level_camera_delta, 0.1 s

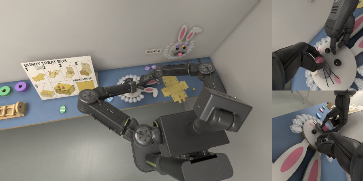R 122 996 494, -4 100 -1, -99 -4 -14, 0, tips 28 66 79, 24 92 102, 5 34 54, -9 31 49, -19 31 46. L 20 962 465, -1 100 -3, 11 -3 -99, 19, tips 14 -24 104, 20 -55 105, 5 -56 105, -8 -34 53, -18 -33 48. Base. Camera 1019, 6 91 41, 100 -7 0

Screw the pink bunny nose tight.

R502507500501500496500t500500500i499487503m500500501r500500500l500500500 L498500500500572498484t499482494i499508498m499511496r500500498l500500498 B500500500
